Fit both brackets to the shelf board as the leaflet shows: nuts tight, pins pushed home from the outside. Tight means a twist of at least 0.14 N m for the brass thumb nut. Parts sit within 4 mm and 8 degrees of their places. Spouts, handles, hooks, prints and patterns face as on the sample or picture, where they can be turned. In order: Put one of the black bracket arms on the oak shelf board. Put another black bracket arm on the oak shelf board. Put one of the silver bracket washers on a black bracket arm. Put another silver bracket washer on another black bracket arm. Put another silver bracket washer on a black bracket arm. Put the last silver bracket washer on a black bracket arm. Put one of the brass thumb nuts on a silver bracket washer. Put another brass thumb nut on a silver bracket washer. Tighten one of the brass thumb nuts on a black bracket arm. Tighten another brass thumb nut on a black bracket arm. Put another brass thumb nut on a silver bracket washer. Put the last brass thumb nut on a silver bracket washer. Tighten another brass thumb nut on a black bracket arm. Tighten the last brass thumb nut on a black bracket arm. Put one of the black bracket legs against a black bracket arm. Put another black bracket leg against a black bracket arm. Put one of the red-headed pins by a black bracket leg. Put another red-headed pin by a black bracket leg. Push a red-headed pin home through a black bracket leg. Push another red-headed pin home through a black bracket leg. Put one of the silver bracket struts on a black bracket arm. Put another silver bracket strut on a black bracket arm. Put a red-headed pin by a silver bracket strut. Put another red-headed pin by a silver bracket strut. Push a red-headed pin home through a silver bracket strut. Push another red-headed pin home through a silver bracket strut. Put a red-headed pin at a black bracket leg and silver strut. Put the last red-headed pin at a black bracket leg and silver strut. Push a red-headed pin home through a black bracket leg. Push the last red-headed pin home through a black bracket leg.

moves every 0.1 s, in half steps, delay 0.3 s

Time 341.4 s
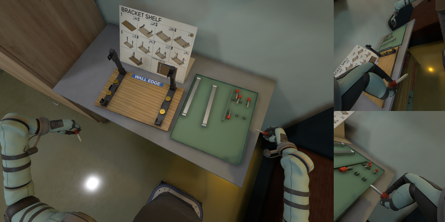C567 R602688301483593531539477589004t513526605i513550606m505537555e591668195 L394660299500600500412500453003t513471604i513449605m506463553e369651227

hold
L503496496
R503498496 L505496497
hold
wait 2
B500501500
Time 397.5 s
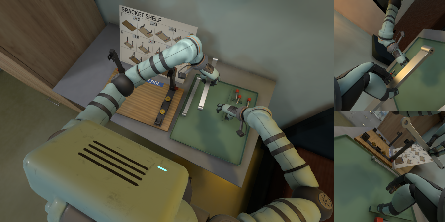C567 R555689326495599509431490572036t513515605i517563606m503563605e594638236 L532649348505599511406501533015t513475604i518447605m503447605e446637338

R447496542498484498500 L402492544509502497500
R447496544498484498500 L402496544509502497500e423516500
R449496545498484498500 L402498544509500497500
R449496543497484495500 L404500544509500497500
R449496541497484495500 L404508544509500497500
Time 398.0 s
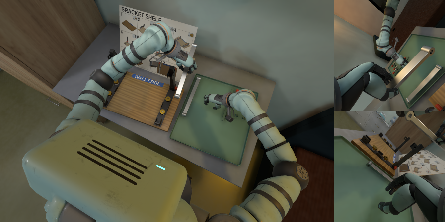C567 R541689339496600505420494559030t513518604i517561605m503561605e586640254 L508643360509598520406501535015t513475604i518447605m503447605e425636343

R451496541498484498500 L406518542509500497500
R456496538498486498500 L415538538509502497500e443536475
R463496533498488498500 L426556533510502498500e454548469
R472498524500490498500 L441566525509500497500e465552466
R479496515500492498500 L457568518506500499500e477550466
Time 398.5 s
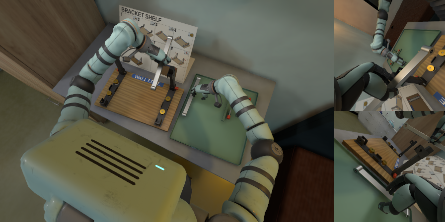C567 R527689351498600501411498546031t513518604i517562605m503561605e571639271 L482647372512595528406502535015t513475604i518447605m503447605e404640340

R487496508 L474556510506500501500
R493496505500498500500 L485538504504500501500
R496496501 L492518499502500500500
L496506497
hold
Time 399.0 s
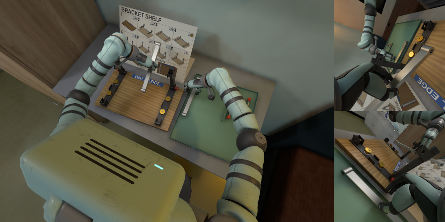C567 R521689357500600500408500539031t513518604i517562605m503561605e560637279 L470664378514593534407501536015t513475604i518447605m503447605e394653331

hold
hold
hold
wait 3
R503496494 L503496496
hold
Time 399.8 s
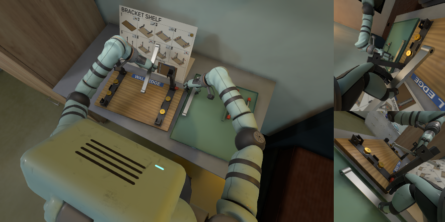C567 R520689357500600500408500539031t513518604i517562605m503561605e559637280 L469666379514593534407501536015t513475604i518447605m503447605e393654329

L503494496
hold
hold
R505518497
R509538495502500498500
R507538495
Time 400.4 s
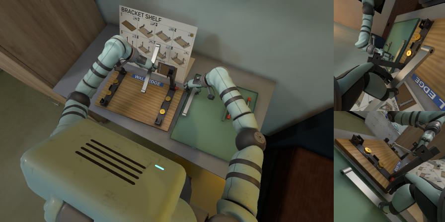C567 R521689357500600500408500539031t513518604i517562605m503561605e560637280 L469666379514593534407501536015t513475604i518447605m503447605e394654330

R505528495500500500500
R507514493
R511504492
R516498490
R516494490
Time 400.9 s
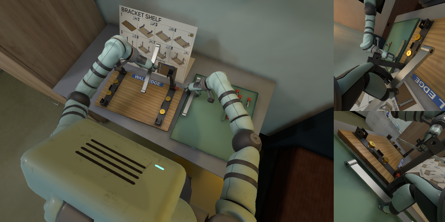C567 R522697357500600500408500539031t513518604i517562605m503561605e557641279 L469666379514593534407501536015t513475604i518447605m503447605e394654330

R507488495
R496482497
R494486499
hold
R499496496
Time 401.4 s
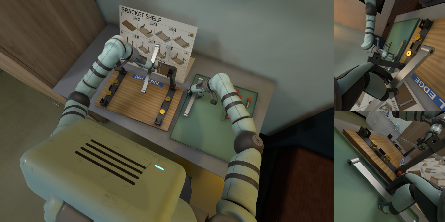C567 R525697356500600500408500539031t513518604i517562605m503561605e559642278 L469666378514593534407501536015t513475604i518447605m503447605e394654330

hold
hold
hold
R498508498500502500500t500502500i500499500
R496518497t500506499i500496499m500498499
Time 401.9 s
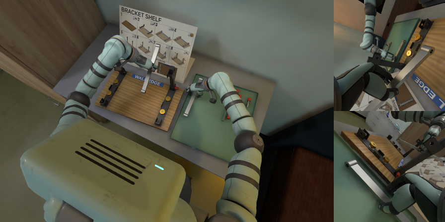C567 R524696356500600500408500539031t513518604i517562605m503561605e559641278 L469666379514593534407501536015t513475604i518447605m503447605e394654330

R499514496500502500500t500501500i500499500m500499500
R501506496t500506499i500497500m500498500
Rt500497501i500501501m500500501
hold
Rt500500501i500498500m500498500
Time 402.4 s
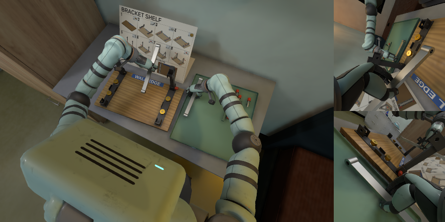C567 R524699356500600500408500540027t513521604i517560605m503560605e558643278 L469666379514593534407501536015t513475604i518447605m503447605e394654330

Rt500505500i500494500m500495500
hold
Rt500506500i500495500m500495500
Ri500494500m500495500
Rt500499500i500499500m500495500
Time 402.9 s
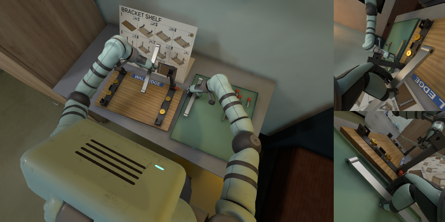C567 R524699356500600500408500540021t513522605i517556605m503557605e558643278 L469666379514593534407501536015t513475604i518447605m503447605e394654330

Rt500505498i500497499m500499499
Rt501511497i500494498m500499499
Rt501516495i500492497m500498498
hold
Ri500491497m500495498
hold
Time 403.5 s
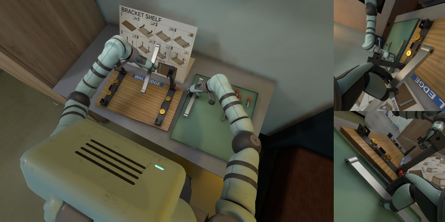C567 R524699356500600500408500540016t513524605i517553605m503554605e558643278 L469666379514593534407501536015t513475604i518447605m503447605e394654330

hold
R501472496 L481492507502500498500
R501446496502500500500 L459488518504500499500
R505424493511500496500e540466490 L441482525507500497500
R510410489519500493500e556460480 L431482530507500497500
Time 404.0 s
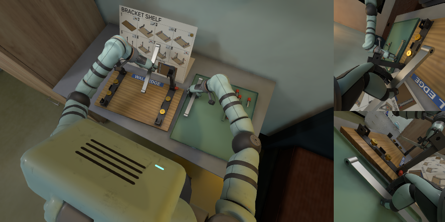C567 R524699356500600500408500540015t513526604i518553605m503554605e558643278 L469666379515593535407501536015t513475604i518447605m503447605e394654330

R512404486526498490500 L426482531507500497500
R515402484530496488500 L428482531506502499500
R514408486530498488500 L439482527506502499500
R514420488526498490500 L452486521506500499500i499508497m500506497
R509440491519498493500 L468488513
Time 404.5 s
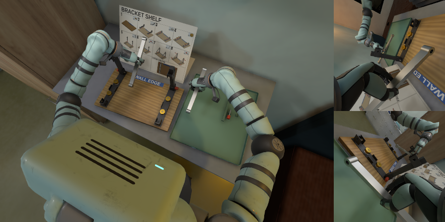C567 R526677355507598516408500540015t513526604i518553605m503554605e570634274 L451662387518590539407502537015t513475604i518447605m503447605e385652327

R507458493513498496500 L481490507e504500503
R505476495 L490494502502500500500e508504503
R503488496502500500500 L496496499e504502501
hold
hold
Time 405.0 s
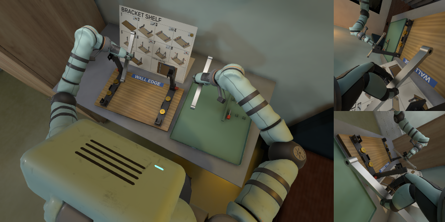C567 R529660353513593535407499538015t513526604i518553605m503554605e579627268 L441660392519589542407502537015t513475604i517447605m503448605e381649326

hold
B496500500
B484500500
L499492494 B469499500
R494488485502500498500 B456499500
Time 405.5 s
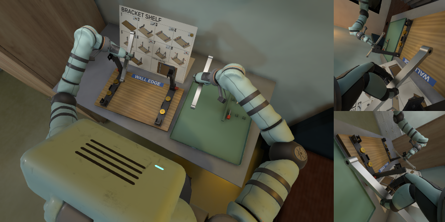C567 R529660353513593535407499538015t513526604i518553605m503554605e580626267 L440660392519589543407502537015t513475604i517447605m503448605e381650326

B449499500
B448499500
B455499501
B467499501
B484500500
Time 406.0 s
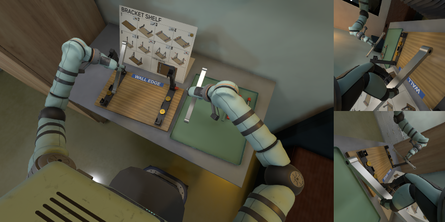C567 R519659334514592536407499538015t513526604i518553605m503554605e572626251 L431659373519588543407502537015t513475604i517447605m503448605e373649310

hold
hold
hold
hold
Lt499486496i500508498m501504498
